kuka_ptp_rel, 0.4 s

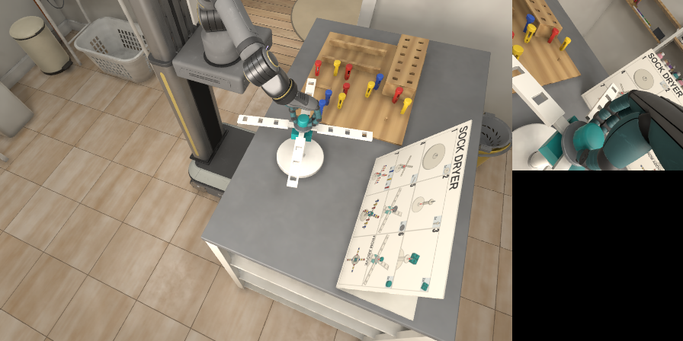R joints 64 24 23 93 30 49 -77, 455 -267 1045, 0 0 -100, 96 27 0, 25, tips 12 17 104, 18 56 105, 3 53 105. Torso joints 586. Base. Camera 595 -787 1717, -26 43 -87, 91 40 -7

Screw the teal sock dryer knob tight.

PTP_REL {A1 -24.82, A2 -8.66, A3 -18.98, A4 10.17, A5 -30.40, A6 -17.69, A7 66.29}
GRIP(9.9)
SET_thumb({thumb_x 1.2, thumb_y 4.7, thumb_z -1.2})
SET_index({index_x -0.7, index_y -3.1, index_z -0.3})
